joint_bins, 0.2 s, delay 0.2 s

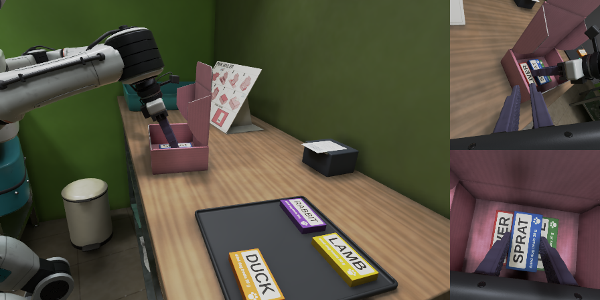R joints 109 14 -106 91 -94 81 97, 535 -49 37, 36 -12 -93, -34 -94 0, 54. L joints 97 57 -85 87 -47 66 -1, 541 158 153, 17 -77 -61, -52 -60 61, 18. Torso joints 266. Base. Camera 168 -803 358, 56 74 -37, 81 -59 5

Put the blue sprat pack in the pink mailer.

131 128 131 127 131 131 126 129 138 124 119 133 117 125 171 115 128 128 128 128
